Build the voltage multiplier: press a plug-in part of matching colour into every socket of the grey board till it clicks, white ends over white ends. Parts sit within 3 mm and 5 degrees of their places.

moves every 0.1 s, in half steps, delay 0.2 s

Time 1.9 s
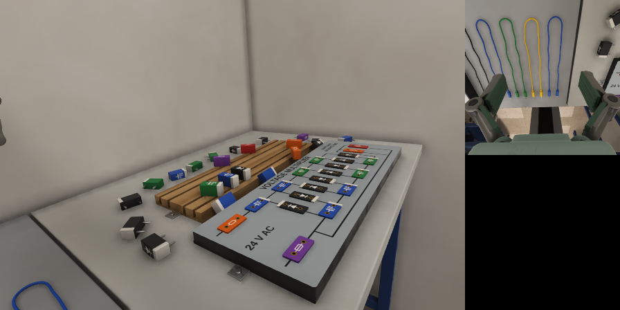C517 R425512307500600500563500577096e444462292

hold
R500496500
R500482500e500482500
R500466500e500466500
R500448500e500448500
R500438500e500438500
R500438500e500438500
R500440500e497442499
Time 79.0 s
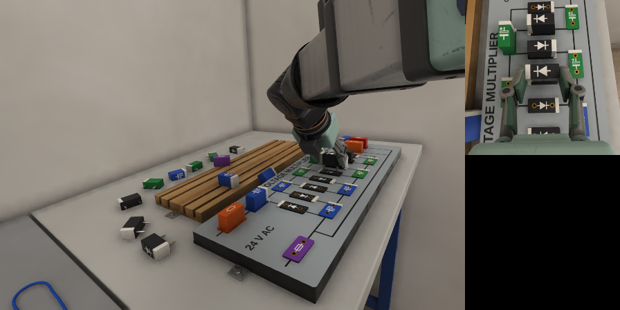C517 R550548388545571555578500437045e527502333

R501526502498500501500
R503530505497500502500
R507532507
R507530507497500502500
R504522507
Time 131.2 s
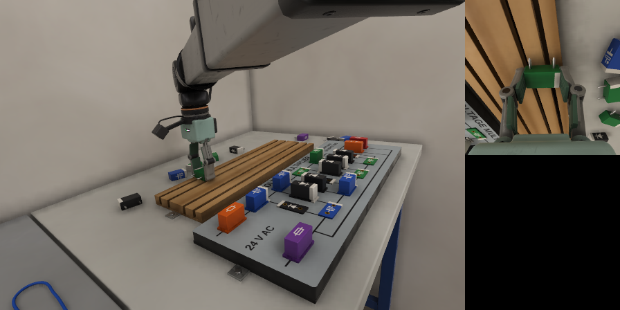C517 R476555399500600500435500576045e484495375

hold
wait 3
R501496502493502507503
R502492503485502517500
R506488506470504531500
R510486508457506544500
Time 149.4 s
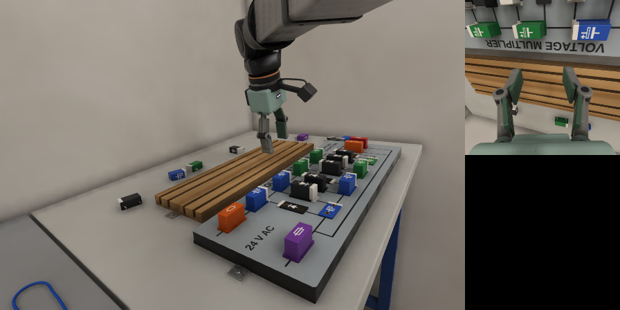C517 R518537395511596527436528428057e517481356

R352512532537510555500
R351516533534512557500
R352520535530514554500
R356526537524514553500
R369532536518512548500
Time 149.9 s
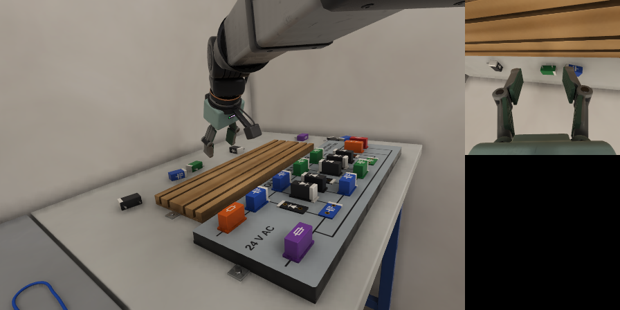C517 R485539402479581554422519441057e505489347

R389538535514512541500
R424538529510508527500
R456536521504504514500
R481522512
R494512506
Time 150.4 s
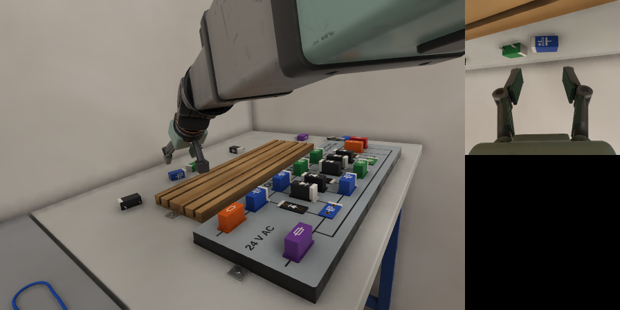C517 R461546409462565566414501449057e491503348

hold
hold
hold
R499512506500498500500
R496526512500496500500
R491544520500494500500
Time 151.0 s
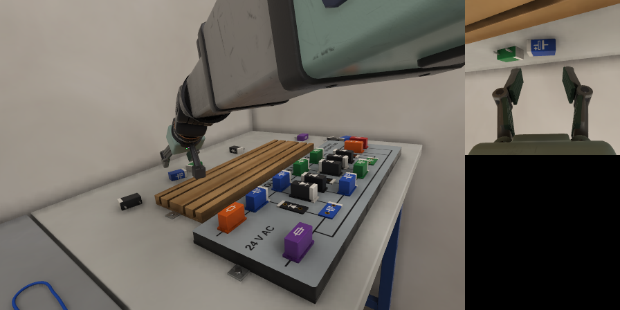C517 R459548410462564566414500449057e490506350

R487552525
R488548522
R491536515
R495518508
R497508502
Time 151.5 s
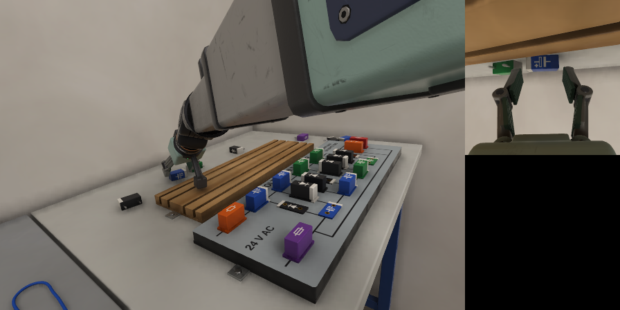C517 R458557414460564565415500447057e489514355

hold
R500502500498500501473
hold
hold
hold
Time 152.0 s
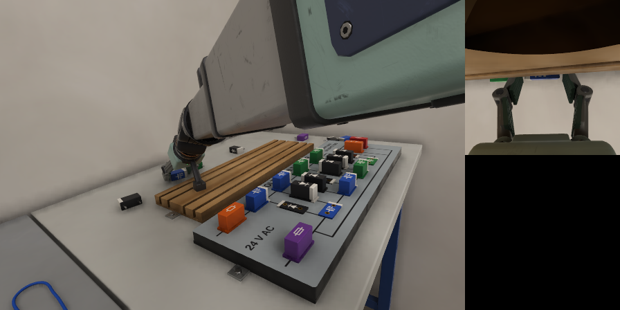C517 R457559415460564565415500447057e488516356

hold
hold
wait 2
R500492500
R502480499
R511460491501498497500
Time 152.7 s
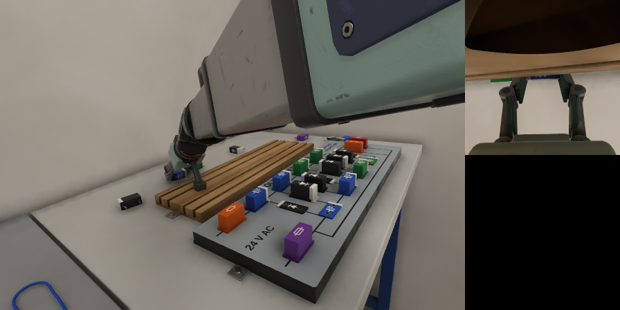C517 R457560415459565565415500447045e488516356

R525444479499494491500
R554436454490488478500
R582440431483484466500
R603448413475482457500
R613456406472482452500
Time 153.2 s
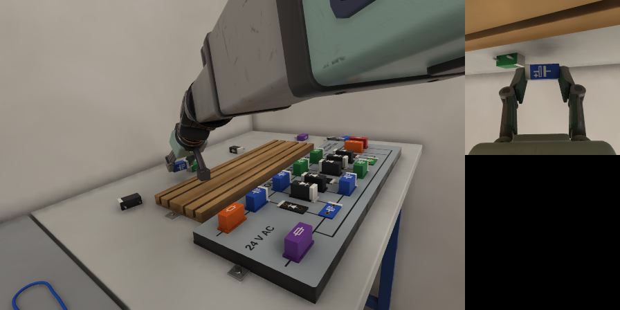C517 R460552413460566563416502445045e491507353

R619466403467484448500
R620470402464484447500
R622474401458488446500
R620478402456490445500
R619484400451494446500
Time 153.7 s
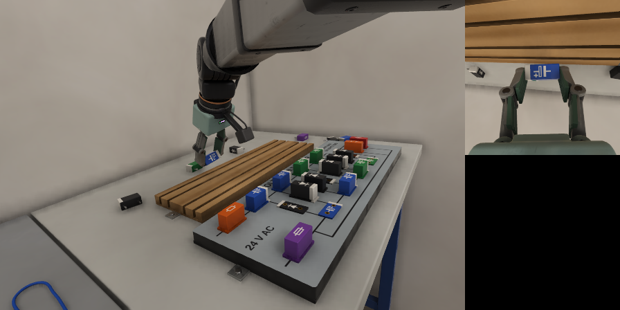C517 R485541391482589541429517431045e502488344

R619488400450496447500
R620492402445500447500
R619498403441504448500
R617506404436510448500
R611516410434512449500
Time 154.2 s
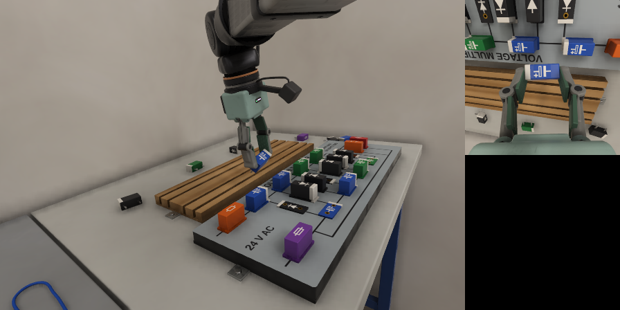C517 R512538370519598507440517421045e507481342

R588534430443512458500
R561550451455510470500
R533550474
R512540490488504493500
R503522498
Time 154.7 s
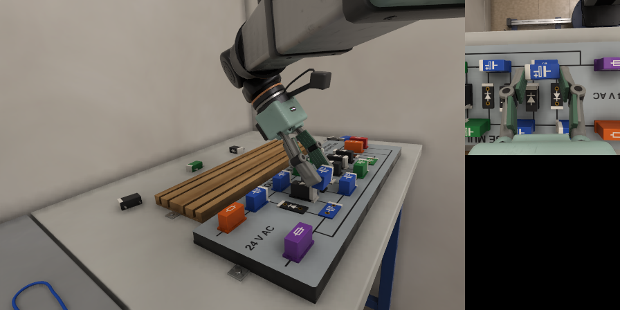C517 R533543352548580464438502422045e511493348

R500510500
R500504500500500500500
hold
hold
R498502501
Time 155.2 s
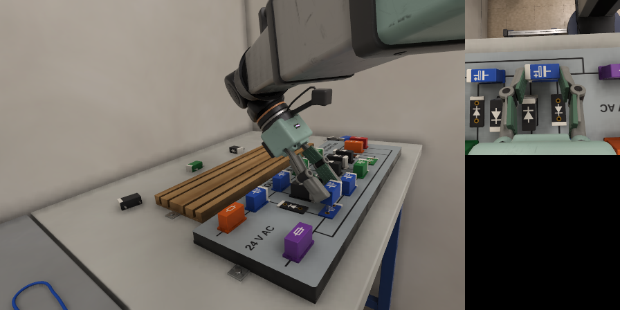C517 R535548350550577459437500423045e512499349

R498504501499498498500
R497510499
R499514498
R502520499501500502500
R502524499
R505532497502500503500
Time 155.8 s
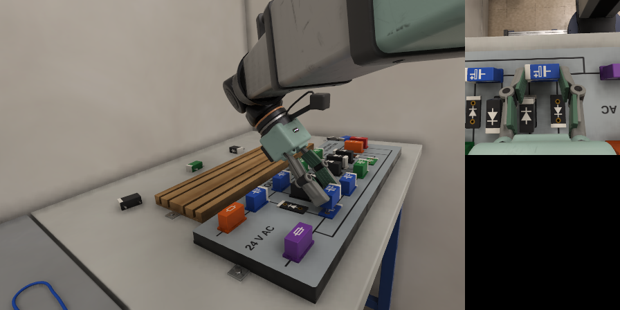C517 R535550350551576459437500422045e511501349

R507534496502500503500
R507532496
R505528497
R502510499498498501500
R500500500
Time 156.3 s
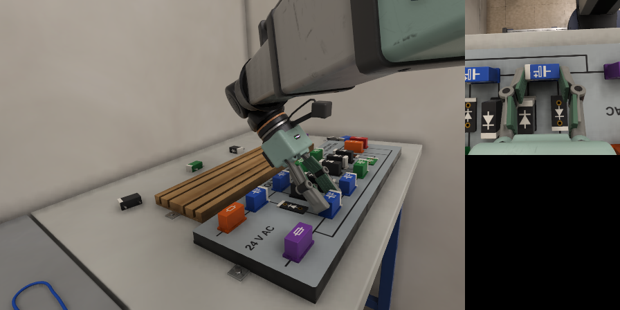C517 R535552350550577460437500423045e512504349

R498498501499500498500
hold
hold
R500498500500498500500
hold
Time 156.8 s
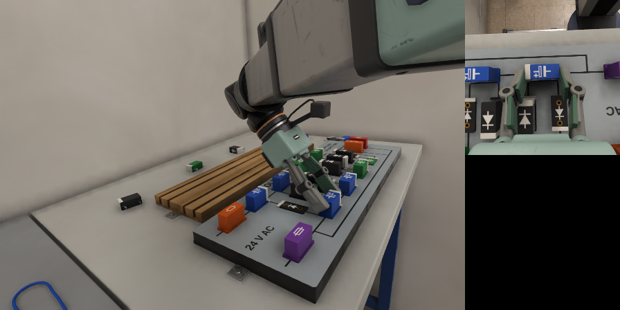C517 R535552350550576459437500423045e512504350

hold
R498498501500500500510
R498498501500500500509
hold
R500500500
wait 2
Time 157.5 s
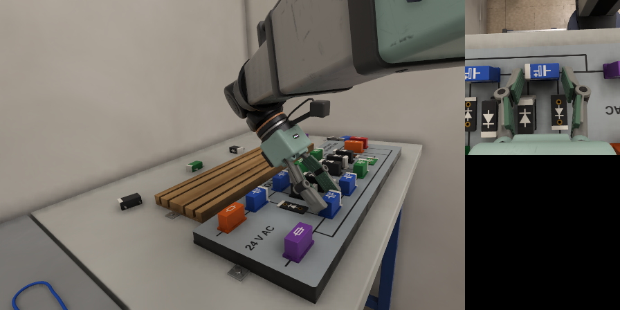C517 R535552350550576459437500423054e511503350

R500486500
R500470500
R500446500507500503500
R500430500514500503500
R502434499517500504500
R502450499513500501500
R500472500
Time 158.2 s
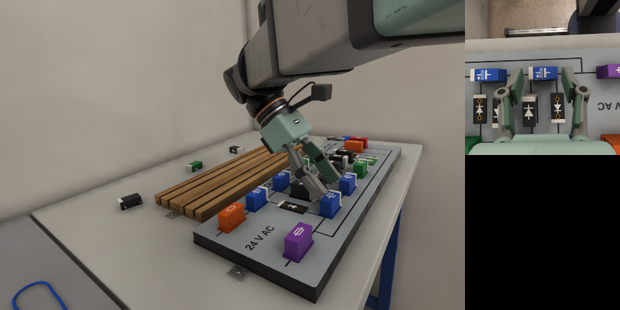C517 R535544350549578462437502423054e512496348

R500488500503500501500
hold
hold
hold
B500494500
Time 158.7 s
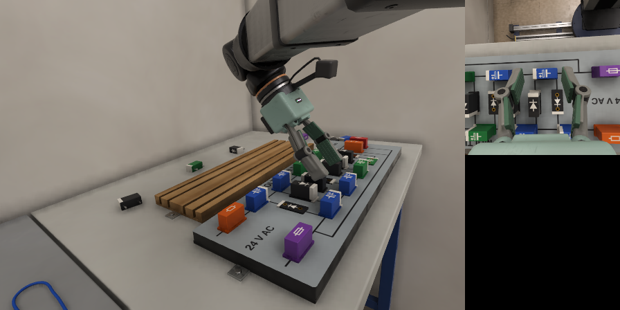C517 R535537350548581467437506423054e513489345

B500485500
B500474500
B500463500
B500454500
B500447500
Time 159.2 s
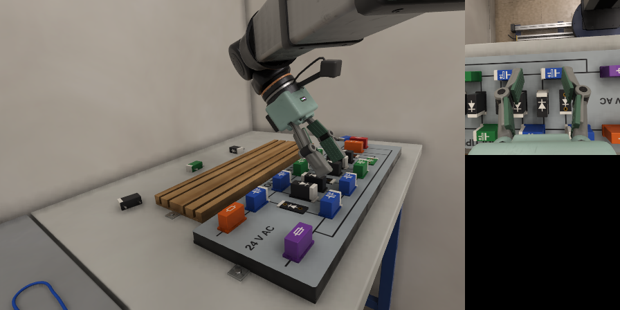C517 R539537355548581467437506423054e516489350

B500442500
B500437500
B500435500
B500434500
B500435500
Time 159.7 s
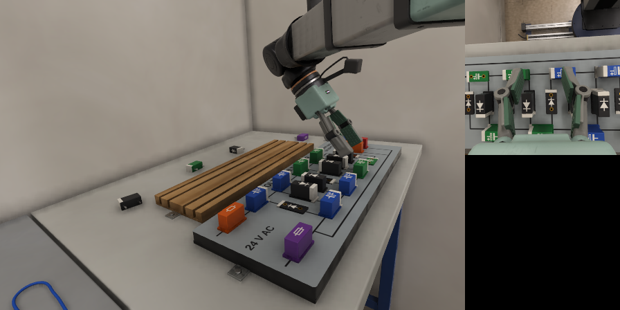C517 R557537378548581467437506423054e535489373

B500438501
B500444501
B500450500
B500458500
B500467500
